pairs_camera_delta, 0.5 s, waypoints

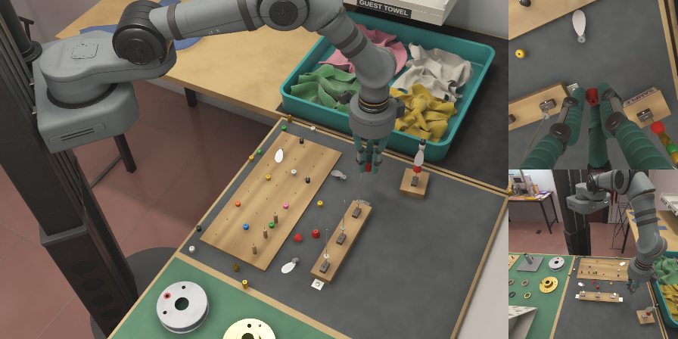R 274 -10 1322, 10 65 75, 18 -75 63, 19. Base. Camera 1908, -9 -65 -75

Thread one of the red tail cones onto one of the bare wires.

position x=-37 y=-7 z=-112 rotation rx=+0.0 ry=-0.5 rz=+0.6 grip=-8
